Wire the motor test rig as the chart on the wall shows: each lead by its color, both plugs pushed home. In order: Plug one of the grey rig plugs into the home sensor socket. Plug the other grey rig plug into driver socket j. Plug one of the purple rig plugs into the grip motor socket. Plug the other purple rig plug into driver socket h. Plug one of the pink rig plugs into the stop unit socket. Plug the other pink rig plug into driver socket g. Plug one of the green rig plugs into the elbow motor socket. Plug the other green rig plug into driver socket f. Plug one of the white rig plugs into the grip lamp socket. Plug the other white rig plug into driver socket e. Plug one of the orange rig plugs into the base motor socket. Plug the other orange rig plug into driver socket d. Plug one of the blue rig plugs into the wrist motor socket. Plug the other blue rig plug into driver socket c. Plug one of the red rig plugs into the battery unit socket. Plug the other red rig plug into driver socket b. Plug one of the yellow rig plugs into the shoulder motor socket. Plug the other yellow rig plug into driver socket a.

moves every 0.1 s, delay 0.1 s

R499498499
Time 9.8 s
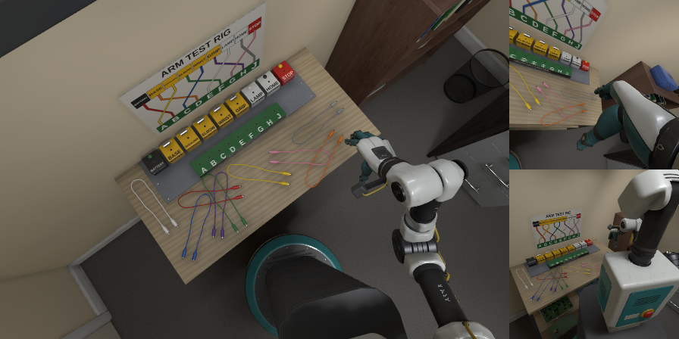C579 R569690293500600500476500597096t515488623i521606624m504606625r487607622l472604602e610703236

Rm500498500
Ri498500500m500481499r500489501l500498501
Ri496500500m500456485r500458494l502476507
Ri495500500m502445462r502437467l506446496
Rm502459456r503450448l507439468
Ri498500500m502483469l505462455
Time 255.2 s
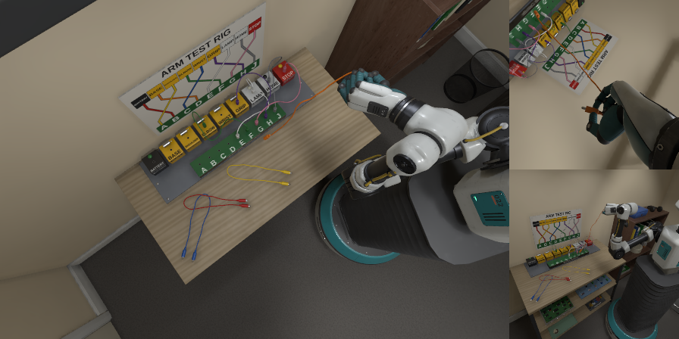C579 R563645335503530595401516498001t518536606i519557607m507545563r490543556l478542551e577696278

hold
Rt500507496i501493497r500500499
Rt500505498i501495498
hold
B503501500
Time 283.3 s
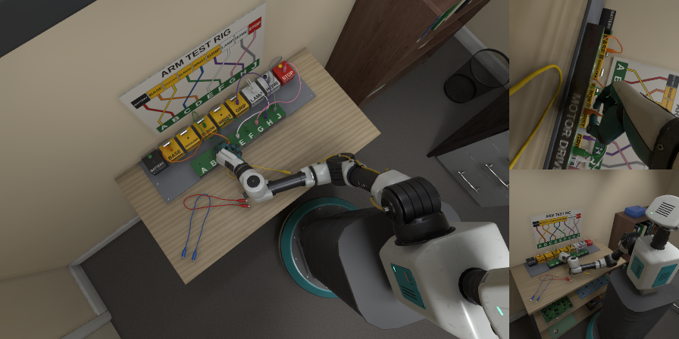C579 R475757323503545589401492508007t516531607i518561608m507545563r490543556l478542551e575739293

R490470449489501501500i500503500m500498507r500498507l501498506
R487472445481501502500m499500506r500500504
R485478445474501503500t501500500m499500504r500500504l500500503
R485484447470501503500m500500503r500500502l500500502
R485489450469501503500m500500502r500500502l500500502
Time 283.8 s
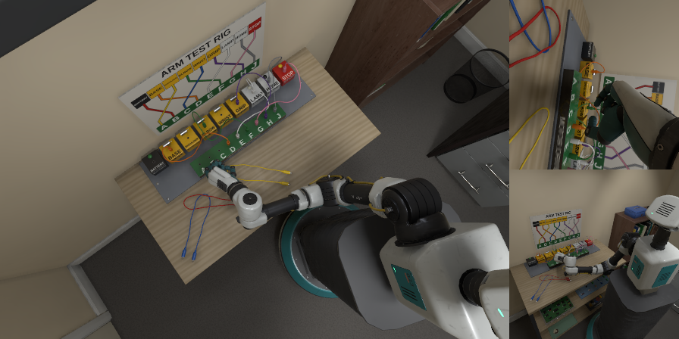C579 R469746297502570572401491511011t517528606i518565608m506543573r490541564l478539558e562742273

R485493453470501503500r500500502
R485496453469501504500
R485498453469501504500r500499501
R486500453469501504500
R486503455470501503500
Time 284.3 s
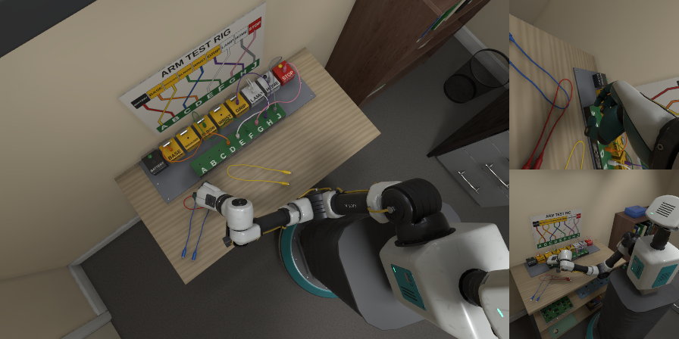C579 R460746271497597526402493517011t518529606i518565608m506543574r490540566l478539559e554739265

R486507454469501503500
R485510453469501504500
R485514452469501504500
R484520451470501504500
R485525452472501504500
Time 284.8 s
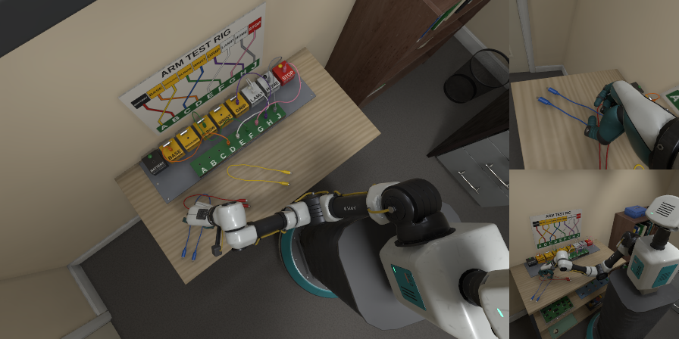C579 R452751245492596473402498522011t518529606i518565608m506543574r490540566l478539559e553738262

R489526460479501503500
R493522471487501502500
R496514483
R499508491498500501500
hold
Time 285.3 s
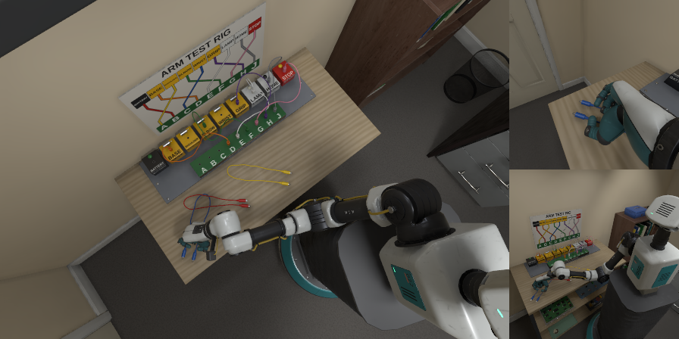C579 R447761228488585449403501523011t518529606i518565608m506543574r490540566l478539559e554739257

hold
hold
R499511489
R498523480499499500500
R499527481
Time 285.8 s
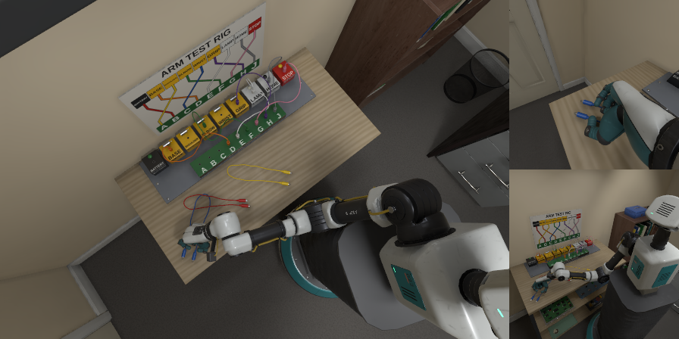C579 R446765225488585448403501523011t518529606i518565608m506543574r490540566l478539559e555739254

R500522491500500501500
R501518497
R501515499
R501508500
hold
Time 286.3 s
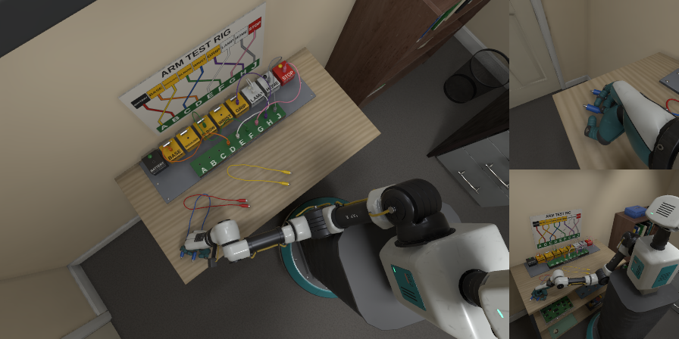C579 R445775222487584448403499522010t518529606i518565607m506543574r490540566l478539559e555739252

Ri499501501
Rt499504501i500496501
hold
Ri500495500
Rt499503500i500495500
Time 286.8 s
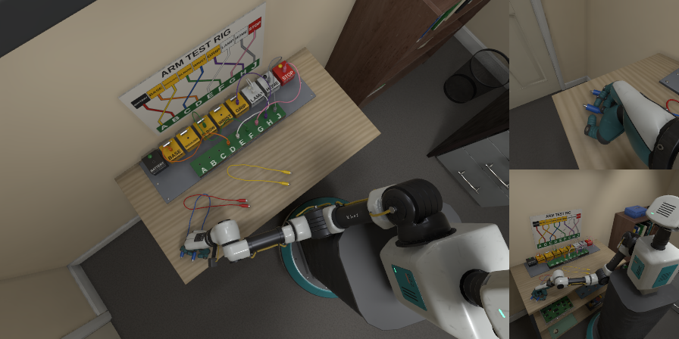C579 R445775222487584448403499523007t519531606i518562608m506543574r490540566l478539559e555739252

Ri500495500
Rt499499500i500499500
Rt500502498i501496498m500500499r500500499l500500499
Rt500507496i502492496m500500497r500500497l501500497
Rt500510495i502490495m500500497
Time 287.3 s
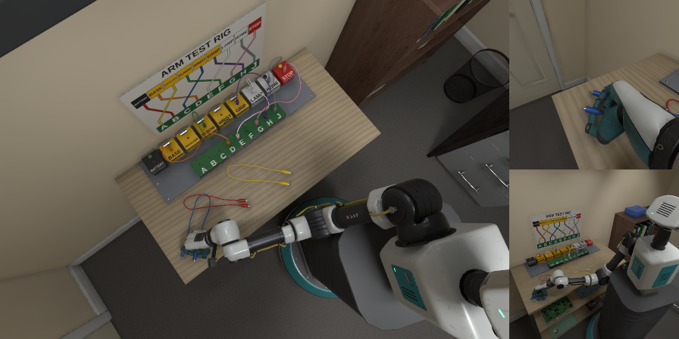C579 R445775222487585448403499523003t519533605i519558607m506543573r490540566l478539559e555739252

Rt500510496i501491496m500500497r500500497l501501497
R503500499i501491496m500500497r500500497
R503494499m500500497r500500497l500500498
R502486499m500500497r500500497l500500498
R501476499t500508496i501492496m500500497r500500497l500500498
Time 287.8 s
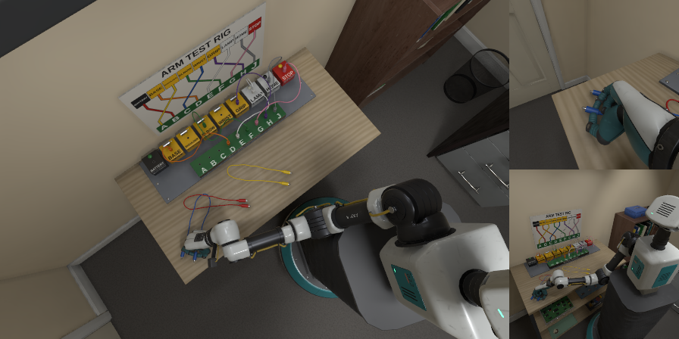C579 R445774222488585448403500522000t518535606i519557607m506543568r490540561l479540555e555739252

R501473500t500505498i501495498m500500497l500501498
R501476500t500503498i501496498m500500497r500501497l500501498
R501483500l500501498
R501490499m500501498
Rr500501499l500501499
